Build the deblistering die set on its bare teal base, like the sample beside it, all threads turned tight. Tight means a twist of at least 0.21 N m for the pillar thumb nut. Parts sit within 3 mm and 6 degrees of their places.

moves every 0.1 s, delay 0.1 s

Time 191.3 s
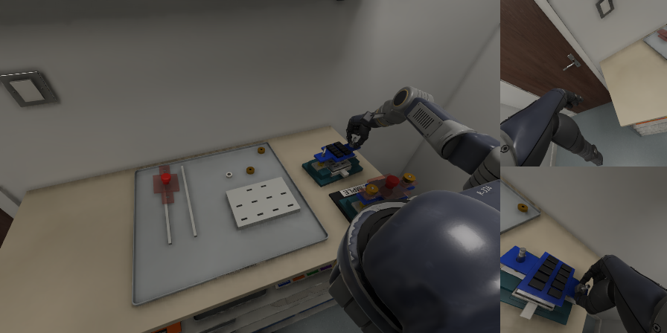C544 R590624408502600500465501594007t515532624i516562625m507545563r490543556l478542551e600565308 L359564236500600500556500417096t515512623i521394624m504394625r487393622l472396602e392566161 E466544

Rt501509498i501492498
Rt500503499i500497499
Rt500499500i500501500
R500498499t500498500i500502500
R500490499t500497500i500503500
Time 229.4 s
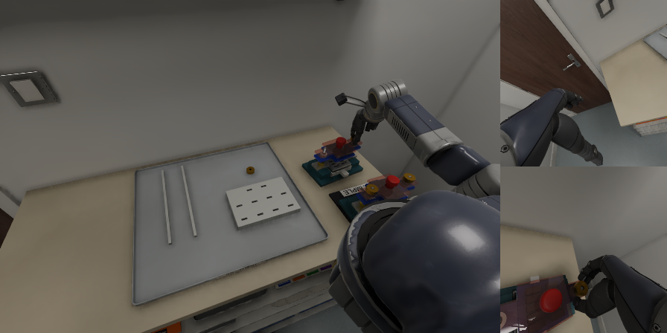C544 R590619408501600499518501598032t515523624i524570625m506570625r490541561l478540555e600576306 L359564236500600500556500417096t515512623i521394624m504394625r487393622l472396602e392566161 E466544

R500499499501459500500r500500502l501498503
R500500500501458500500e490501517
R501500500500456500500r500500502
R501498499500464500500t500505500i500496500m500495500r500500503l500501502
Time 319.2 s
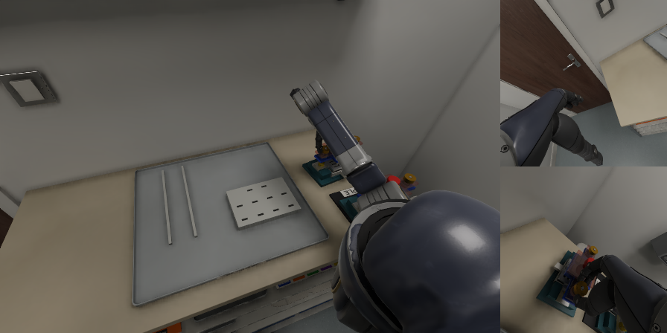C544 R561619395500600500586500551025t516527624i524566625m506567625r491540558l478540552e577602318 L359564235500600500556500417096t515512623i521394624m504394625r487393622l472396602e393566160 E466544

R501499499500445500500m500503500e528508466
R499500500500443501500i500501500
R499500500500443501500
R499499500501444501500t499498501r500500503l500500502e516495483
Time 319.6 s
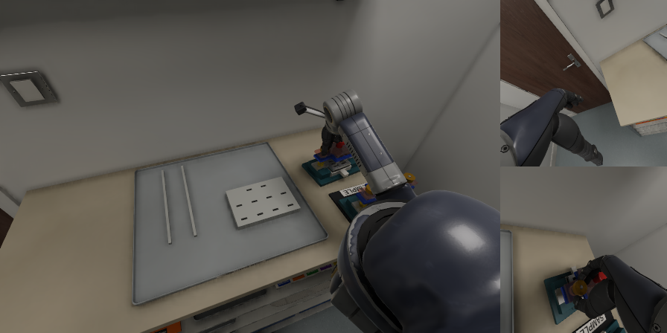C544 R561619395501600499522501597030t516525623i524570625m506570625r491540558l478540553e586604306 L359564236500600500556500417096t515512623i521394624m504394625r487393622l472396602e392566161 E466544

R500498499501445501500i500500501r500500504l500501504
R501498499501446501500i500501500r500499504l501499505
R501499500501445501500r499501504
R500499500501445501500r499501504l501499503
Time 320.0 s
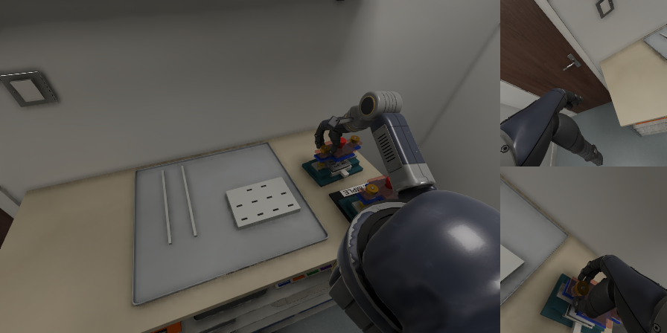C544 R561620395501600499436501577032t515523624i524570625m506570625r491539562l479539557e589598308 L359564236500600500556500417096t515512623i521394624m504394625r487393622l472396602e392566161 E466544

R500499500501445501500l500500502
R500498500501453501500t500505500i500496500m500495500r500500502
R500498499501474501500l500500501
R501500499t500505500r500500501e499493505
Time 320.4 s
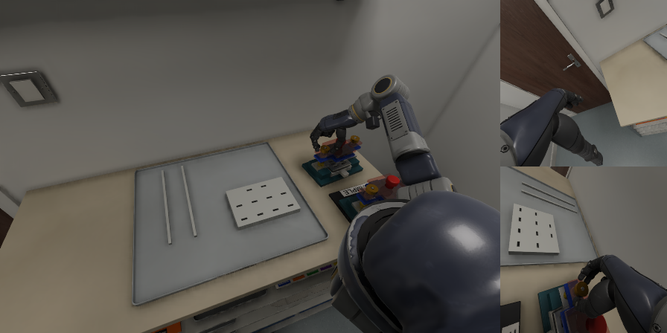C544 R561619395500600500403500525029t515524624i524568625m506568625r490540565l479539559e585588319 L359564236500600500556500417096t515512623i521394624m504394625r487393622l472396602e392566161 E466544

Rt500502500i500501501m500499500
Rt501511497i499497499m500496498r500500499l500500499
R500500499t502520494i498492498m500491496r500500497l500500497
Rt501515496i499494498m500493497l501500497
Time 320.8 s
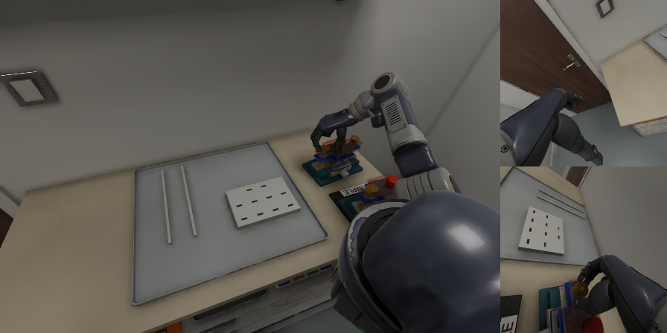C544 R561619395499600500403499523024t515527624i524566625m506566625r490540565l479539559e586587319 L359564235500600500556500417096t515512623i521394624m504394625r487393622l472396602e392566161 E466544

Rr500500497
Rt501515496i500495499m499492498r500500497l501501497
R500499499500509500500i499496499
R500500499500530499500t500514496m500493498r500500497
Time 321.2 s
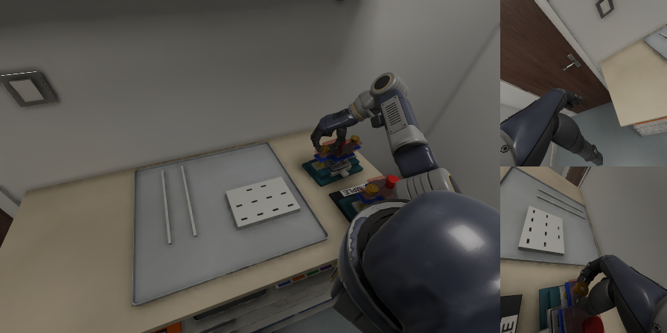C544 R561619395500600500406500534022t516528624i523565625m506565625r490540561l479540555e586588318 L359564236500600500556500417096t515512623i521394624m504394625r487393622l472396602e392566161 E466544

R500500499500548499500t500516495i499496499m500493497r500501497l500500498
R501500499500554500500t500512496i500497499m500494497l500500498e510526466
R501500499501555501500t501513496i500496499m500493497r500501497l500500498
R500499500501554501500t501514496i499495499m500491497l500501498e492524486
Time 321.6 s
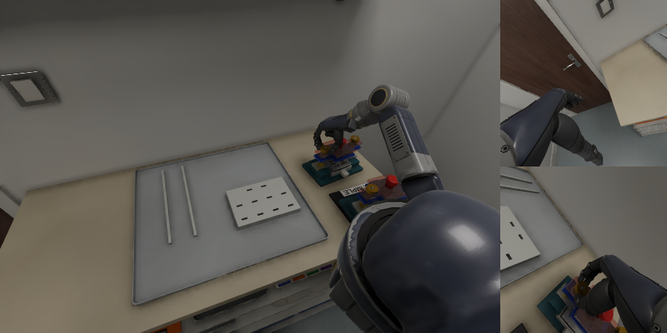C544 R561620395501600500450500586022t515529624i524565625m506566625r490541558l479540553e590599305 L359564236500600500556500417096t515512623i521394624m504394625r487393622l472396602e392566161 E466544

R500499500500553500500t502518495i499493498m500489496r500501498
R501499500500554500500t502519494i499493498
R501499499500555500500i499492498m499487496r499501499l500501499
R502499499500556500500t502518495m499488496r499502499e481497526
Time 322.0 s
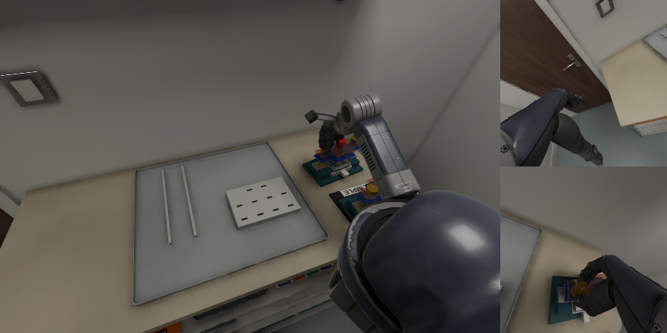C544 R561619395500600500527500596021t515530624i524565625m507566625r490542556l478541551e584605307 L359564236500600500556500417096t515512623i521394624m504394625r487393622l472396602e392566161 E466544

R502499499500556500500t502515496i499494498m499489496e481488533
R502499499500556500500
R502499498500549500500t501508498i499497499m500494498
R502499498499529500500t500502499i500499500m500499500r500499500e484490519
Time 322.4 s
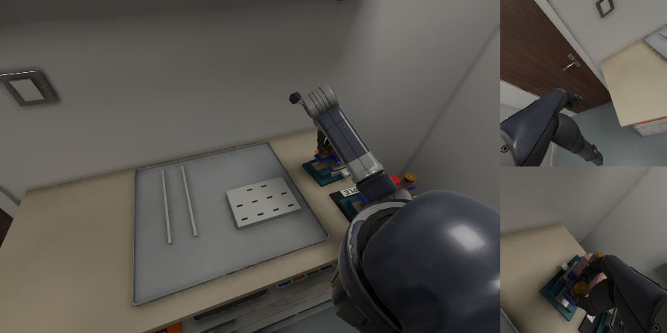C544 R561619395500600500590500543022t514529624i524565625m507566625r490543556l478542551e574601320 L359564235500600500556500417096t515512623i521394624m504394625r487393622l472396602e393566160 E466544

R502499498499503500500t500499500i500501500m500501500
R502499498500475500500t501498500i500503500m500502500
R502500498500456500500t500498500i500504500m500504500
R501500498500449500500e527508468
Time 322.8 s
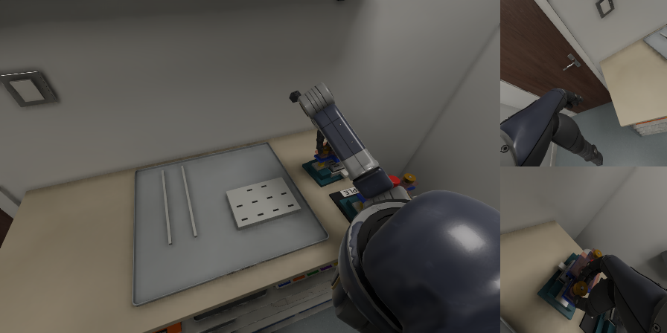C544 R561619395501600500573500569027t515526624i524568625m507568625r490542556l478542551e578603316 L359564235500600500556500417096t515512623i521394624m504394625r487393622l472396602e393566161 E466544

R500500499500447500500i500501500
R500499500500447500500t500499500r500499502l500499501
R499499500501447501500e517499479
R500499499501447501500t500499500i499500500l501499503
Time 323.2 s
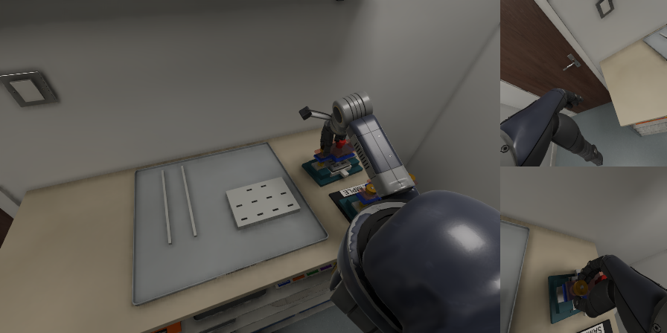C544 R561620395501600499504501600030t515525624i524569625m507571625r490541557l478541551e587604305 L359564236500600500556500417096t515512623i521394624m504394625r487393622l472396602e392566161 E466544

R501498499501453501500t500499500i499501501r500500502l501499503
R501497500502473501500t500499500r500501504
R500498500502491501500r500500504
Rt500499500r500500504l500500502
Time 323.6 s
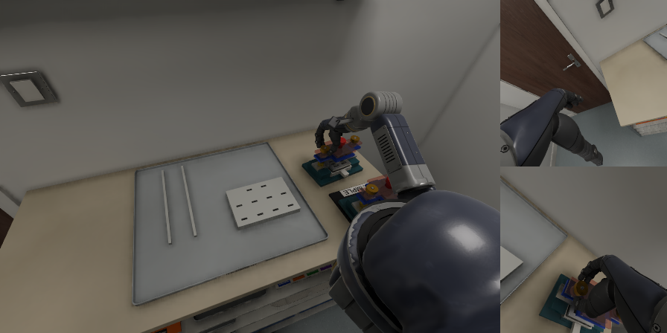C544 R561619395501600501461500592031t515524624i523570626m507571625r490542561l478540554e589601304 L359564236500600500556500417096t515512623i521394624m504394625r487393622l472396602e392566161 E466544

Rr500500502
Rt500504501i500494500m500495500r500499504l501499505
Rl501499504
Rt500504500i500494500m500495500r500499503
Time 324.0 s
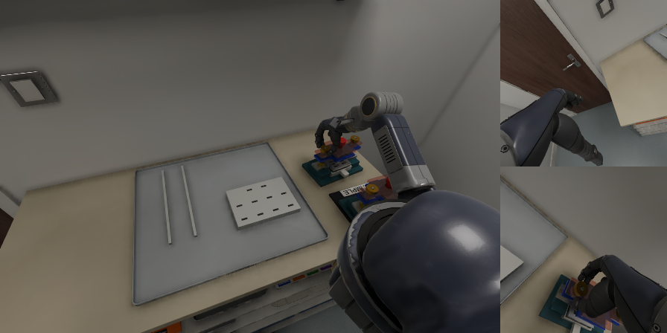C544 R561619395501600501461499592026t515526625i524566626m507568626r490540565l479539559e589602304 L359564236500600500556500417096t515512623i521394624m504394625r487393622l472396602e392566161 E466544

Rt500506500i500499500m500499500
Rt501509497i500494498m499496498
Rt502522493i499488496m499490496r500500497l500500498
Rt504532487i498482494m499484493
Rt504533486i497482494m499483493l501500497
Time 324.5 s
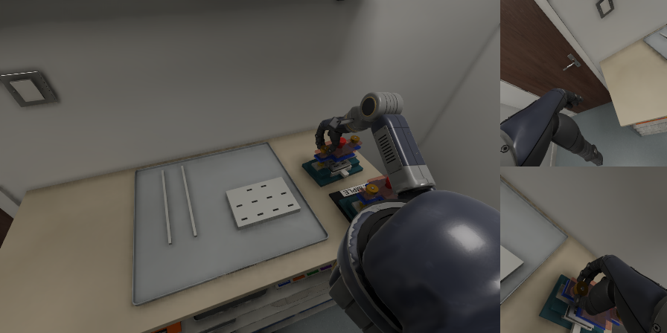C544 R561619395500600501461500592020t515530624i525563625m506566625r490540564l479539558e589602304 L359564236500600500556500417096t515512623i521394624m504394625r487393622l472396602e392566161 E466544

R501499499500502500500r500500497l501501497
R501499499500508500500r500500497
R501499499500514500500l500500498
R501499499500517500500r500500497l500500498e500501499
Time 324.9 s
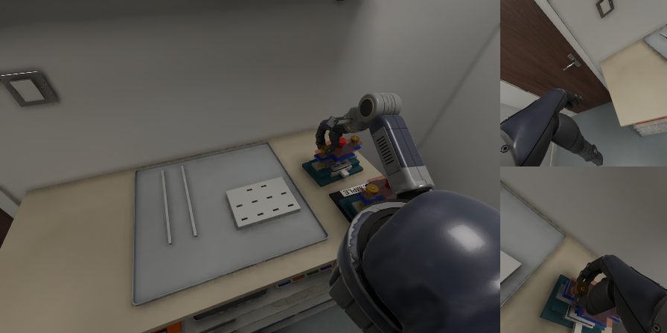C544 R561619395500600501474500597019t513530624i524563625m506566625r490540561l479540555e589603303 L359564236500600500556500417096t515512623i521394624m504394625r487393622l472396602e392566161 E466544

R502499500500517500500
R502499500500517500500r500501497l500501498
R502499499500517500500
R502499499500517500500
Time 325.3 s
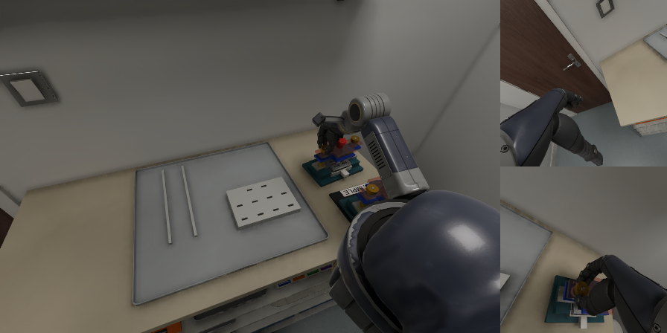C544 R561619395500600501496499600019t513530624i524563625m506566625r490541558l479540553e588603304 L359564235500600500556500417096t515512623i521394624m504394625r487393622l472396602e393566161 E466544

R502499499500517500500t507532486m500482492r500501498l500501498
R502499499500517500500
R503499499500515500500
R503499499500509500500t509532486r499502499
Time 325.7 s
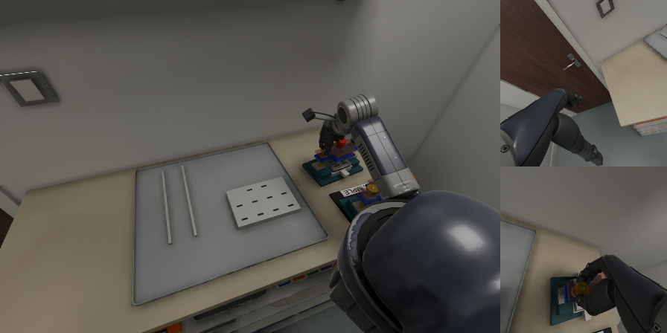C544 R561619395500600501521499598019t511530624i524562625m507566625r490542556l478541551e586604305 L359564235500600500556500417096t515512623i521394624m504394625r487393622l472396602e393566161 E466544

hold
hold
R501500499500500500500
hold
Rt511533486
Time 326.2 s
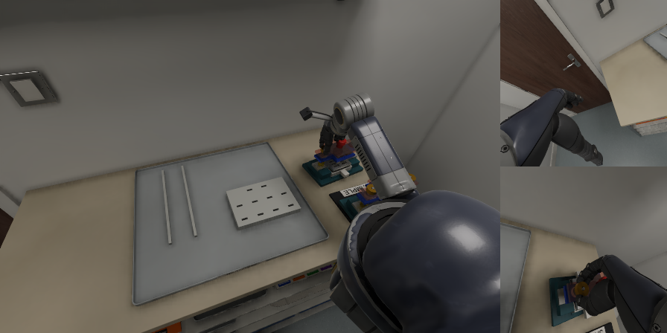C544 R561619395500600501522499598019t512530624i524562625m507566625r490543556l478542551e585605306 L359564235500600500556500417096t515512623i521394624m504394625r487393622l472396602e392566161 E466544

hold
R501500499500500500500
hold
hold
hold
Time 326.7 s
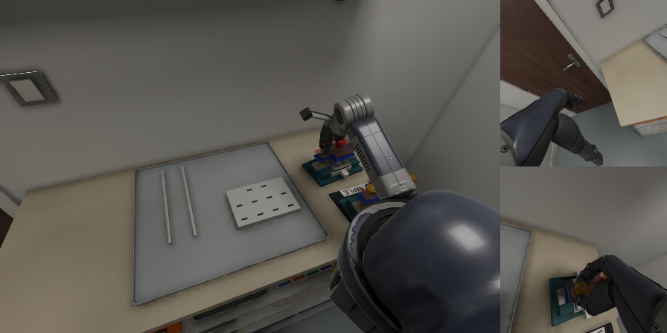C544 R560619395500600501521499598019t512530624i524562625m507566625r490543556l478542551e585605306 L359564236500600500556500417096t515512623i521394624m504394625r487393622l472396602e392566161 E466544

R502499499499501500500t510528489i497486495m498484494
R503499498t504512497i499494498m499493498
Rt500499500i500501500m501500500
R502499498500502500500t500498500i500502500m501502500
Rt500497500i500503500m500503500
